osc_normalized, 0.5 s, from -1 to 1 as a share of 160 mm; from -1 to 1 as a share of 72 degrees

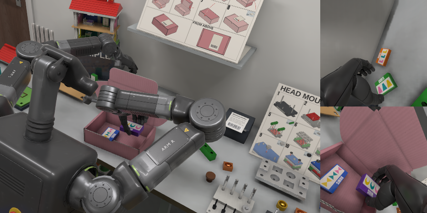R 455 -67 97, 13 -23 -96, 99 14 10, 45, tips 14 16 124, 21 76 126, 4 77 126, -13 72 122, -27 74 109. L 768 187 69, 13 20 -97, -83 55 0, 68, tips 15 -5 125, 21 -88 125, 4 -88 126, -13 -89 122, -27 -89 109. Base. Camera -273 -490 793, 75 33 -58, 49 -86 13

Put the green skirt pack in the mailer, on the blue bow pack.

[0.002, 0.000, -0.368, 0.000, 0.000, 0.000, 0.36, 0.000, 0.000, 0.000, 0.000, 0.000, 0.000, 0.000, 0.000, 0.000, 0.000, 0.000, 0.000, 0.000, 0.000, 0.000, 0.028, 0.044, -0.219, -0.001, 0.000, -0.024, -0.32, 0.000, -0.010, 0.000, 0.000, 0.010, 0.000, 0.000, 0.017, 0.000, 0.000, 0.020, 0.000, 0.003, 0.010, 0.002, 0.000, 0.000, 0.000]
